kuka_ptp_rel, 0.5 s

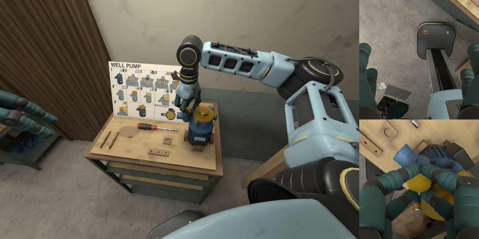R joints 98 54 -88 107 97 -97 129, 456 -214 1025, -1 0 -100, 25 -97 0, 0, tips 20 -6 129, 19 9 130, -19 9 130, -19 -9 130. L joints 152 49 -116 110 -47 101 -35, 362 196 1205, 0 0 -100, 0 -100 0, 112, tips 19 66 131, 19 -66 131, -19 -66 131, -19 66 131. Torso joints 694. Base. Head -24 49. Camera 125 -33 1392, 60 -27 -75, -41 -91 0

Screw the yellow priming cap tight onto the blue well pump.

R: PTP_REL {A1 0.07, A2 0.15, A3 0.19, A4 0.32, A5 -0.16, A6 -0.12, A7 -2.29}
R: GRIP(28.9)
R: SET_thumb({thumb_x -0.5, thumb_y -30.5, thumb_z 10.0})
R: SET_index({index_x 0.0, index_y 36.7, index_z 15.3})
R: SET_middle({middle_x 0.0, middle_y 37.1, middle_z 15.3})
R: SET_ring({ring_x 0.0, ring_y -37.4, ring_z 15.5})
L: PTP_REL {A1 -0.07, A2 -0.13, A3 0.00, A4 -0.11, A5 0.00, A6 -0.02, A7 -0.02}
